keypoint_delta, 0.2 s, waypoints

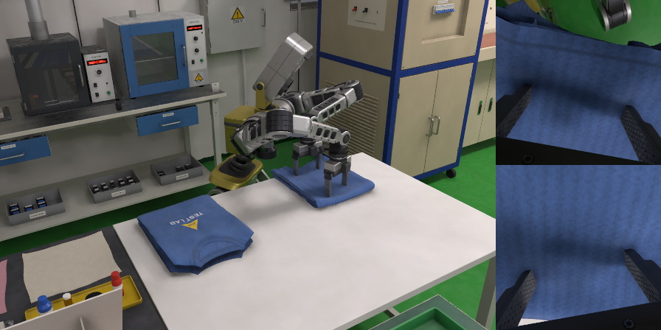R 304 834 1518, 0 100 0, 68 0 73, 100. L 213 834 1680, 0 100 -1, 88 0 48, 100. Base. Camera 854, -1 43 90, 100 3 0

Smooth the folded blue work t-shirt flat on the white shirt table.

R497505506496499496502501503 L497503506499500502498500502 B500500500
